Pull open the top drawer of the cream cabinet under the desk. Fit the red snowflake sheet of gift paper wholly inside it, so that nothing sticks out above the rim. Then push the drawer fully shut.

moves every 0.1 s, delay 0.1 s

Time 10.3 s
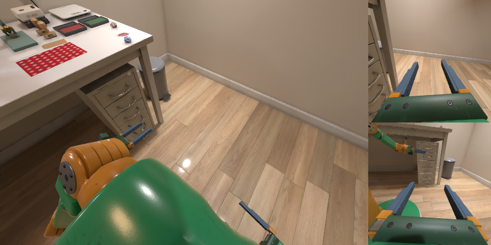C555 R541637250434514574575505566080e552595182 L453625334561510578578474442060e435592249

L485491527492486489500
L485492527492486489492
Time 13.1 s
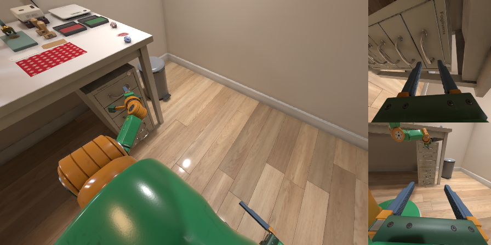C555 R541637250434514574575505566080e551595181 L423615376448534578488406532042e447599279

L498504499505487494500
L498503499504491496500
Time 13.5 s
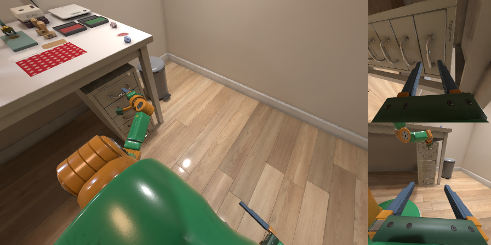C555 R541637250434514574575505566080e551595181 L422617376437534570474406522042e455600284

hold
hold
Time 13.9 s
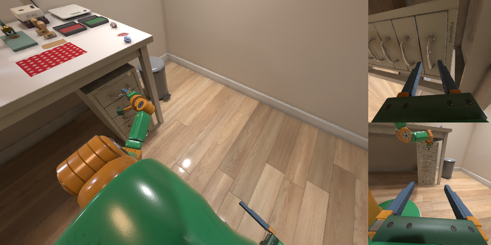C555 R541637250434514574575505566080e551595181 L422617376436534569472406521042e455600284

L485504512
L483506515
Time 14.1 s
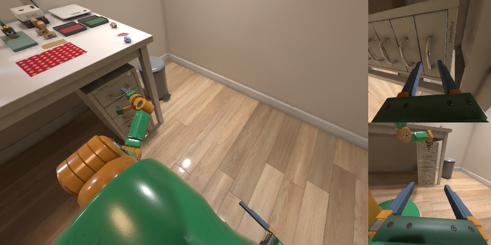C555 R541637250434514574575505566080e551595181 L420617378435534568473406521042e455600286

L484506514
L488504511
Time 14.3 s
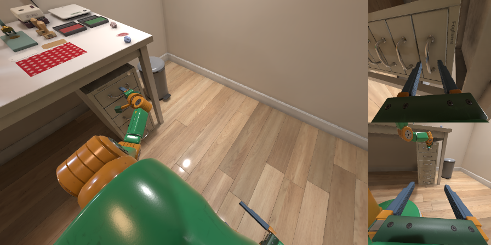C555 R541637250434514574575505566080e551595181 L416618381435534568473406521042e454598289

L494503506500500500460
L498501502500500500460
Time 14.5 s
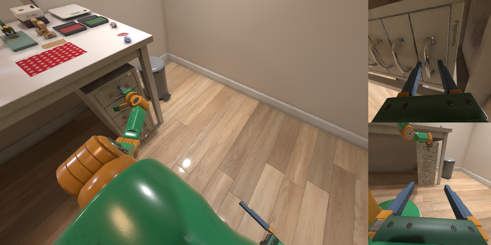C555 R541637250434514574575505566080e551595181 L414619383435534568473406521042e453596292

L499500500500500500466
hold
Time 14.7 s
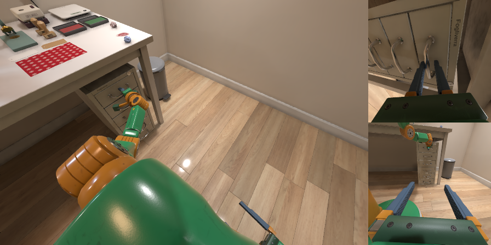C555 R541637250434514574575505566080e552595181 L413621383435535567473406522011e453596292

L499494501
L499495500
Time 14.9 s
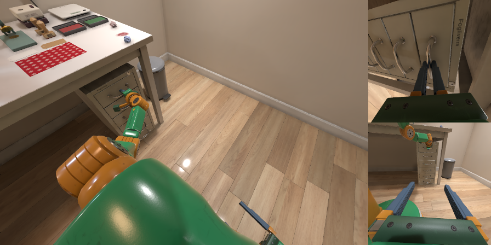C555 R541637250434514574575505566080e551595181 L413621383435535567473406522011e453596292

L503495497
L510495491
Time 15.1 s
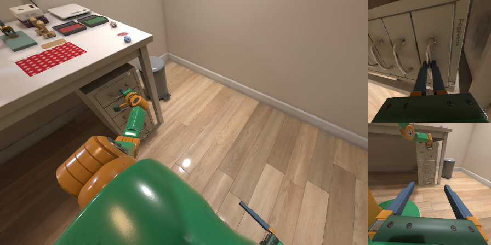C555 R541637250434514574575505566080e552595181 L414621383435535567473406522011e453596292

L521495483
L531495475
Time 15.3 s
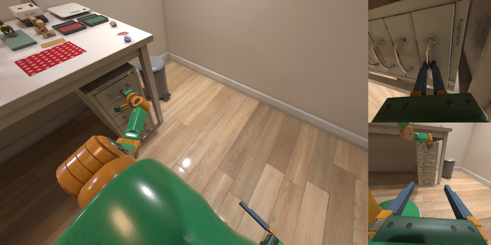C555 R541637249434514574575505566080e552595180 L418621380435535568473406522011e455598287

L536495471
L538494471501500500500
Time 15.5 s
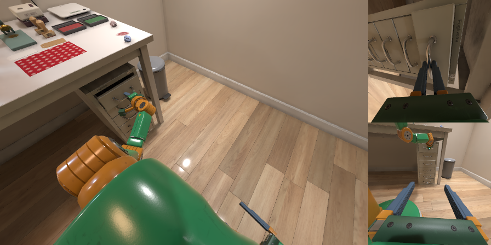C555 R541637249434514574575505566080e552595180 L423621375435535568473406522011e456600285

L540494469
L541494469
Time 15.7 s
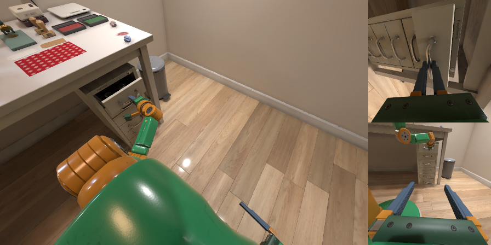C555 R541637249434514574575505566080e552595180 L431621369435535567473406522011e460602279

L541494469502501500500
L541494469
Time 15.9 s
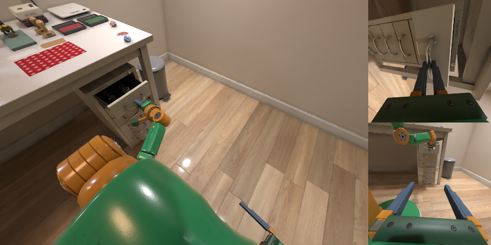C555 R541637249434514574575505566080e552595180 L440621362435535567473406522011e464604274

L540495468502502501500
L540495468
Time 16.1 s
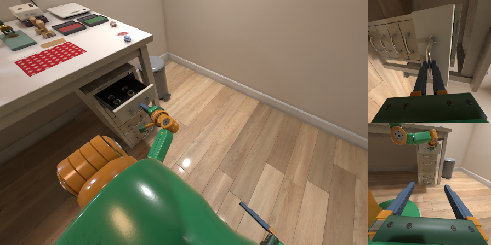C555 R541637249434514574575505566080e552595180 L448621356435534568474406522011e468605268

L538495469
L536496472e514498485
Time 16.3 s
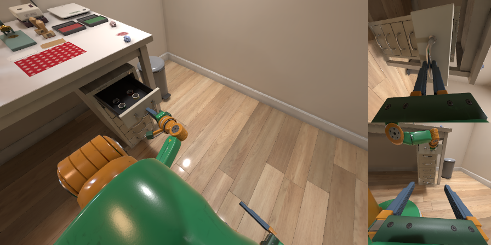C555 R541637249434514574575505566080e552595180 L457621349435533569475406522011e472605263

L531496475502501500500
L524496481502501501500e502499494
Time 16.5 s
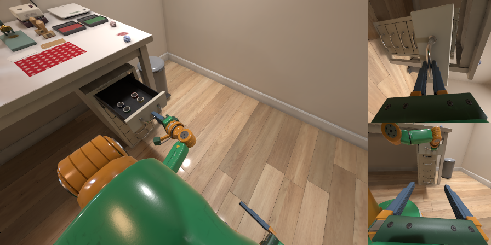C555 R541637250434514574575505566080e551595180 L464621344435533569475406521011e475604260

L515497487502501500500
hold
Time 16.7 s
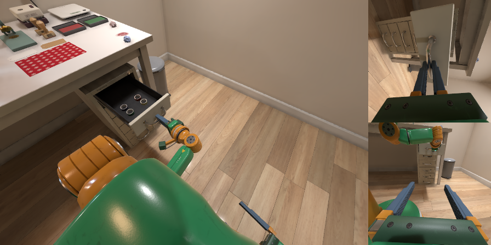C555 R540637250434514574575505566080e551595181 L468621340435531570476405521011e476604258

hold
L500497499501500500500
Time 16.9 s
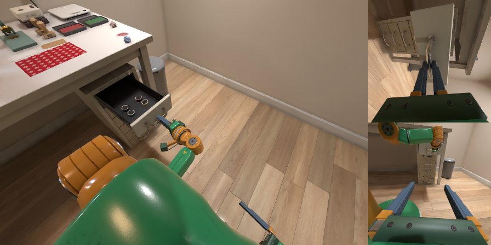C555 R540637250434514574575505566080e551595181 L469621340436531570476405520011e475604258

hold
hold
L500499499500500500500
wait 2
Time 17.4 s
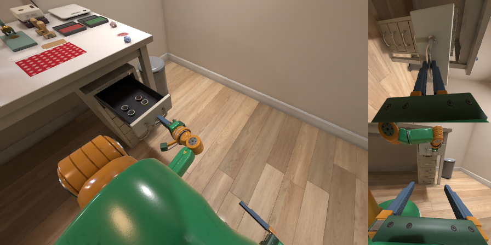C555 R540637250434514574575505566080e551595181 L469621340436531570476405520011e476604259

hold
L500499499500500500525
hold
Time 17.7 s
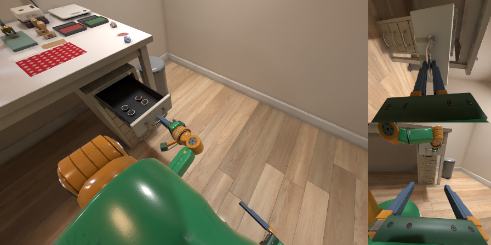C555 R540637250434514574575505566080e551595181 L469621340436531570476405520011e476604259

hold
hold
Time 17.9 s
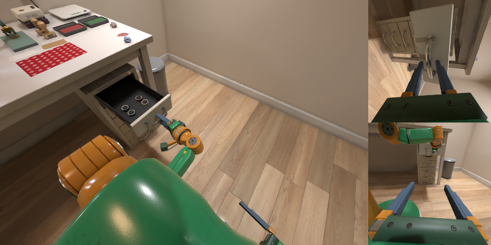C555 R540637250434514574575505566080e551595182 L469621340436531570476405520036e476604259

L499501500
L499501500501500500500e493502505
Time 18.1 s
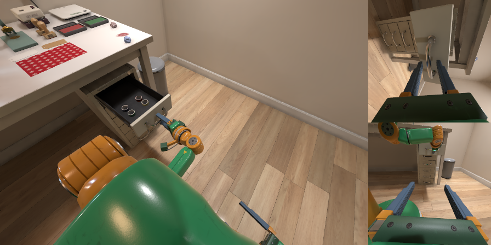C555 R540637250434514574575505566080e551595182 L469621340436531570476405520036e476604259

Le488503509
L503498496e491502507
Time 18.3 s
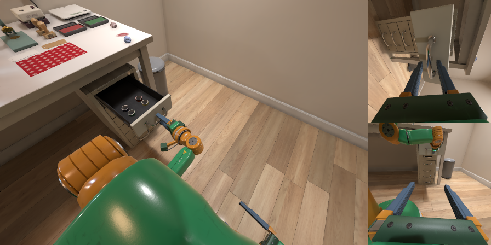C555 R540637250434514574575505566080e551595182 L469621340436530570476405519036e475604260

L511492488
L516487485503503500500
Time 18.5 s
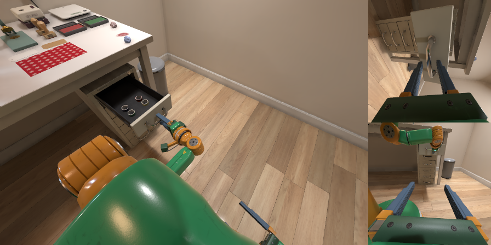C555 R540637250434514574575505566080e551595181 L470620339436530570477405519036e473604261

L517484488507507501500
L513481494511510503500
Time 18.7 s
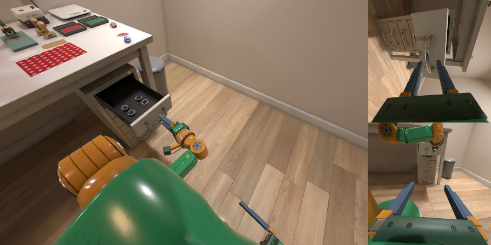C555 R540637250434514574575505566080e551595181 L474617336438528573477404517036e473604260

L507479502513511504500
L497475508514510503500e477500496
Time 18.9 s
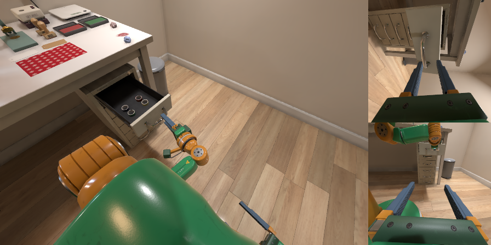C555 R540637250434514574575505566080e551595182 L477613335443520580481402511036e471604257

L483469514513507502500e474499500
L471466517511503502500e474499505
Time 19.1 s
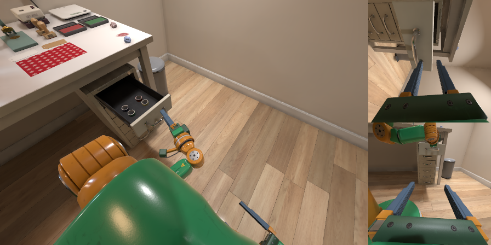C555 R540637250434514574575505566080e551595182 L475608337449511585483401503036e466604257

L463466518508497501500
L459467517505493499500
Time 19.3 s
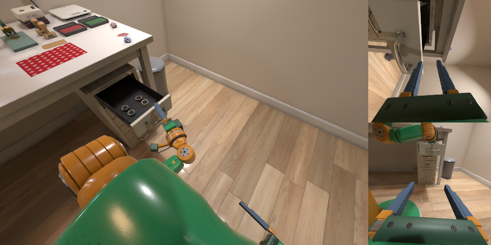C555 R540637250434514574575505566080e551595182 L469600341450505586484401496036e461604257

L457468516502490498500
L456470516501489498500
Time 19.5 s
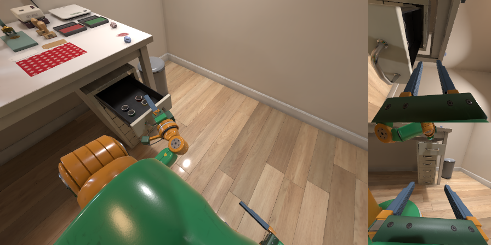C555 R540637250434514574575505566080e551595182 L460593345445503584483402493036e458604260

L456471515501489498500
L455472515500489497500e498499530
